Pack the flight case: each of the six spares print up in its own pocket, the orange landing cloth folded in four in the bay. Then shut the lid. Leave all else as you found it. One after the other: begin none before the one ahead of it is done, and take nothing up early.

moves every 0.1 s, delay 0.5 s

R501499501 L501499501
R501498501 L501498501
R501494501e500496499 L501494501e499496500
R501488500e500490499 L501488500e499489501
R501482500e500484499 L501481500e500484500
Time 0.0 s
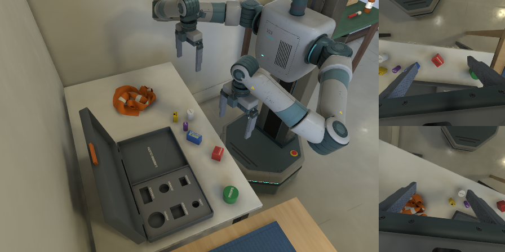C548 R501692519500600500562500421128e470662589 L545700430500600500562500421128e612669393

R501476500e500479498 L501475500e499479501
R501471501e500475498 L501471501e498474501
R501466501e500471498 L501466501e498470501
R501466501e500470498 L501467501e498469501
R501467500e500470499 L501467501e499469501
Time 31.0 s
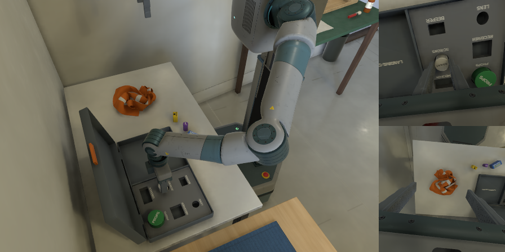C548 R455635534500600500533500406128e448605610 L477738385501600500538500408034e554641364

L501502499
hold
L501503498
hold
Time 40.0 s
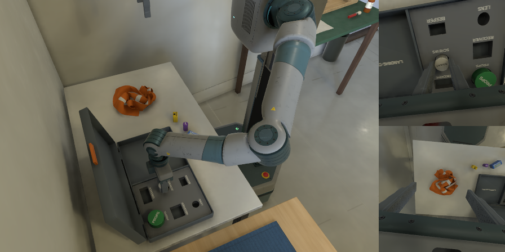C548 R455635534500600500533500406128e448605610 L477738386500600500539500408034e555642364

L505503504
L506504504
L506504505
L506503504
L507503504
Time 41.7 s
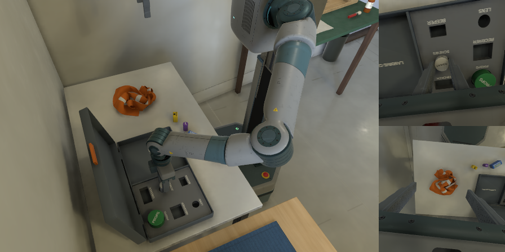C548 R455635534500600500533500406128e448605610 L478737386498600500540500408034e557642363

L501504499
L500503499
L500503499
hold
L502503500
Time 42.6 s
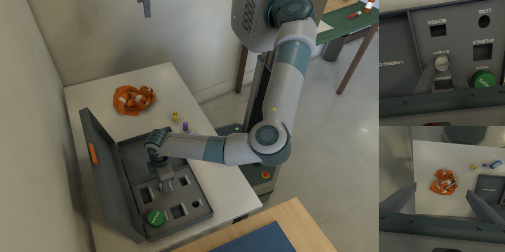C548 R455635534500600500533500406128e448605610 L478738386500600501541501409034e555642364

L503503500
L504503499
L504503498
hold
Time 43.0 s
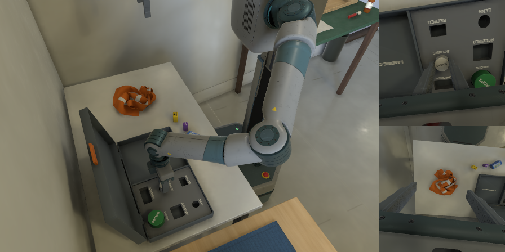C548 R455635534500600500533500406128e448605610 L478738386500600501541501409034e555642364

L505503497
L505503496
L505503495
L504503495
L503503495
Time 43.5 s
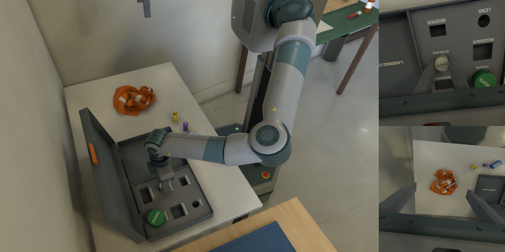C548 R455635534500600500533500406128e448605610 L478738386500600501540501408034e556642364

hold
L502503494
hold
hold
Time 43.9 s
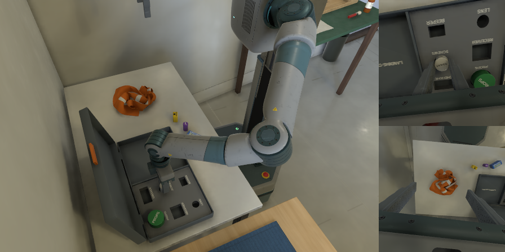C548 R455635534500600500533500406128e448605610 L478738385500600501540501408034e556642364

hold
hold
L501500500500500500500
hold
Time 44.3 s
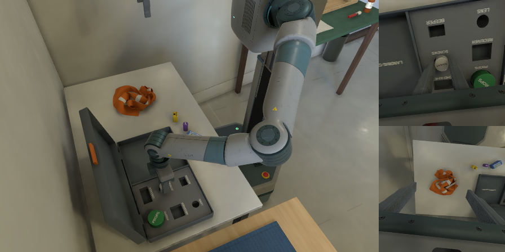C548 R455635534500600500533500406128e448605610 L478738385500600502540501408034e556642364

hold
hold
L501499500
hold
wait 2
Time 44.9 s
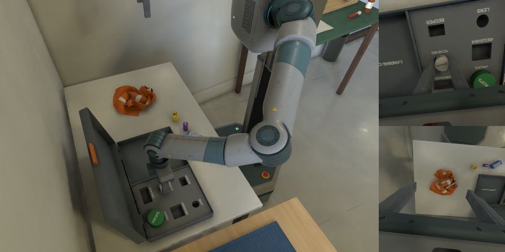C548 R455635534500600500533500406128e448605610 L478738385500600502540502409034e556642364

L501499500500500500536
hold
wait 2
R501502501 L501497501499500500500
R501511500e501502503 L502488499498500500500
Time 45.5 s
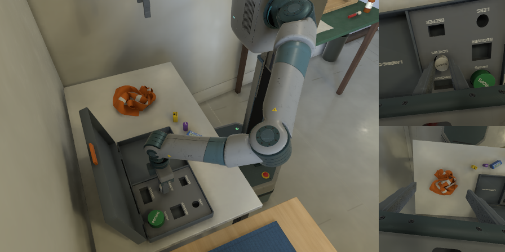C548 R455635534500600500533500406128e448605610 L478738385500600502540502409043e556642364

R500523499e503500508 L503479503498501501500
R499539497e506496514 L504473519498503501500
R498551496e506497516 L505475541499505500500
R497559496e504509510 L505483559500507500500
R496561496e502522506 L505490568500507499500e487502505
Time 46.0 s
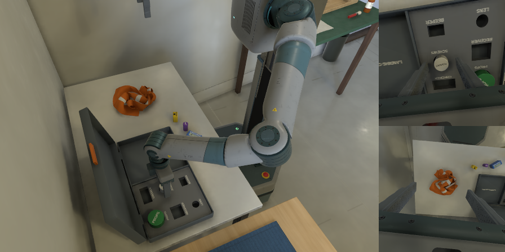C548 R455635534500600500533500406128e448605610 L478738385501600502540502409070e556642364

R497565496e501533502 L506498572500508499500e474511514
R497565495 L506501573500508499500e471515517
R497564495 L506501573500508500500e467517521
R498564495 L506500573500508500500
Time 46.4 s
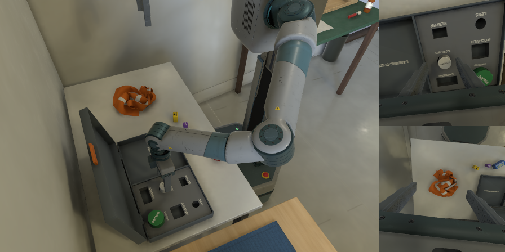C548 R454646533500600501533501406128e449604613 L479731390500600500538500407070e557640362

R498564495 L507500573500508500500
R498564494 L506500573500508500500
R497563494 L506500573500508500500
R497560495 L506500572500508500500
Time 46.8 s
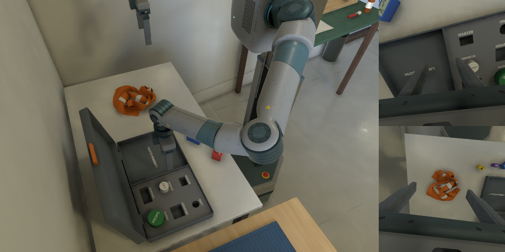C548 R453667531501600501533500406128e449612614 L480729412500600499530499405070e549642366

R498551496 L507500572500508500500e459517540
R499539497 L507501572500508500500e459517543
R500523498 L507501572500508500500e459516547
L506504568500507500500
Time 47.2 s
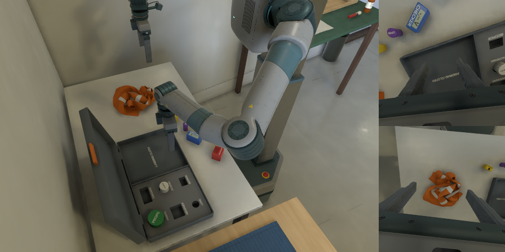C548 R452689529501600500533500406128e450624614 L482729436500600499521499402070e538648374

L505509554500506500500
R501500500500499501500 L504513538500504500500
L503511520
L502506509
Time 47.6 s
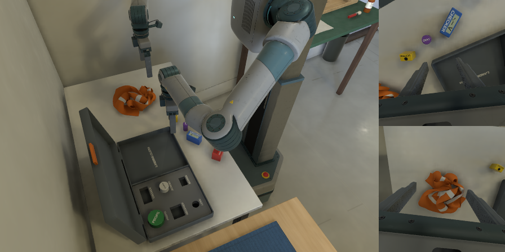C548 R450707528501600500533500406128e452634612 L484729459500600498512499401070e525654386

hold
hold
hold
hold
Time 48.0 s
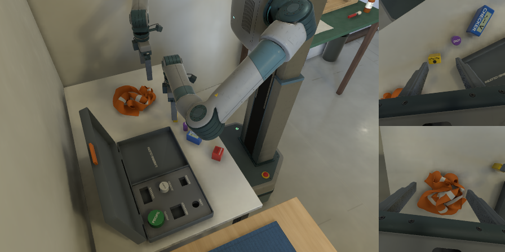C548 R450710527500600500533500406128e452636612 L485732479500600498505498400070e515660401

hold
R502498499 L502499499
L502500498
R502497499
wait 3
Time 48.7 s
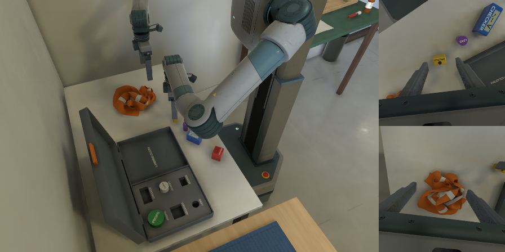C548 R450710527500600500534500406128e452636612 L485734481500600498504498400070e514662403

L501500500
L501507503501501500500
L501515505502502500500
L501522506
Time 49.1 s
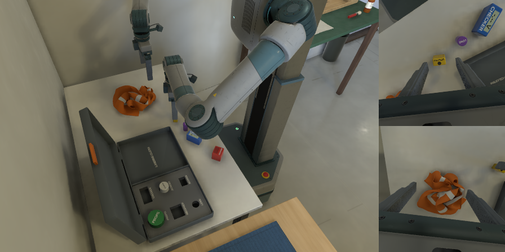C548 R451709527500600500534500406128e452636612 L486734481500600498504498400070e515662402

L501523504501502500500
L501517502
hold
hold
hold
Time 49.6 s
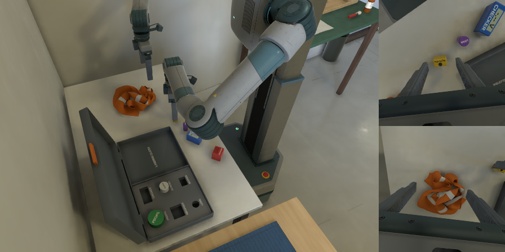C548 R451709527500600500534500406128e452636612 L486737482500600499503499400070e515663403

hold
L501499500501500500460
L501499500500500500460
L501499499500500500460
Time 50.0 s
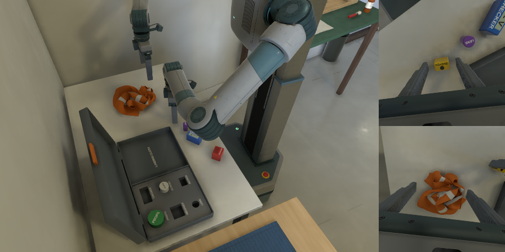C548 R450709527500600500534500406128e452636612 L485742482500600500502500400070e517666404

L501499499500500500462
hold
hold
L501493500
L501483500
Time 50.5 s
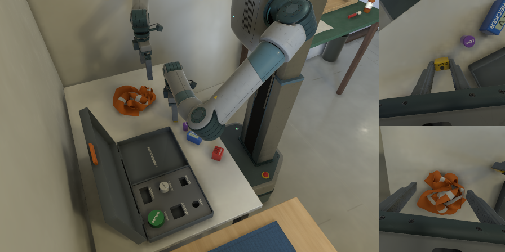C548 R450709527500600500534500406128e452636612 L485742483500600500502500400035e517666404

L501467497
L502453491500499500500e493475486
L504452477500497500500e500471475
L507463459500495500500
L509479444500493500500
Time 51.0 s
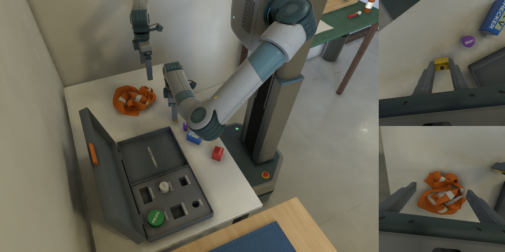C548 R450709527500600500534500406128e452636612 L485742482500600500502500400035e517666404

R502499499 L509490435500492500500
L510497432500492500500
L509499432500492500500
L509500432500491500500e547481458
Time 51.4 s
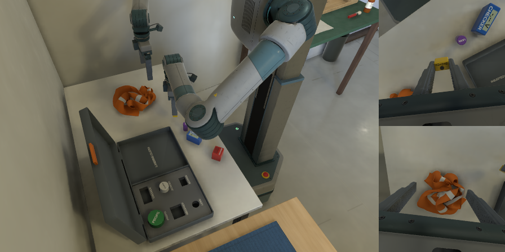C548 R450709527500600500534500406128e452636612 L486728478500600500503500400035e516657397

L509500432499491500500
L509499432499491500500
L510499432500492500500
L509499432500492500500
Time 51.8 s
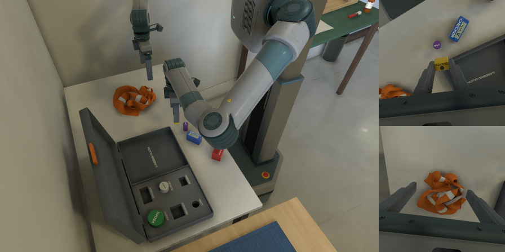C548 R451709527500600500534500406128e452636612 L488724460500600501511501401035e527653384

L510500432500492500500
L509500432499491500500e541480480
L509499432499491500500
L508503436499492500500
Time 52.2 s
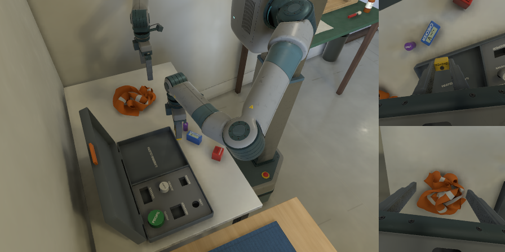C548 R451709527500600500534500406128e452636612 L491725438500600500521500402035e542647371

L508510442499493500500
L507519457500495501500
L504526474
L502524488
